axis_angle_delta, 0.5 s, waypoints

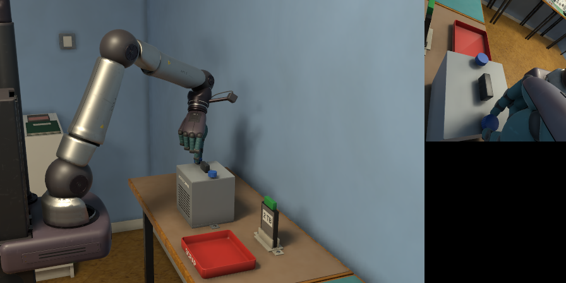R 446 116 1002, 0 0 -100, -53 -85 0, 8, tips 15 30 124, 15 64 125, 6 44 64, -10 41 57, -22 41 51. Camera -39 -1246 1493, 35 89 -29, 93 -36 1

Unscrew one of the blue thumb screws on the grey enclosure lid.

rotation: 0.00 0.00 1.00 42.5; gripper: 0.0; thumb: 0.2 2.3 -0.8; index: 0.4 -2.1 -0.8; middle: 0.0 0.1 -0.1; ring: -0.1 0.1 -0.1; little: 0.0 0.1 0.0
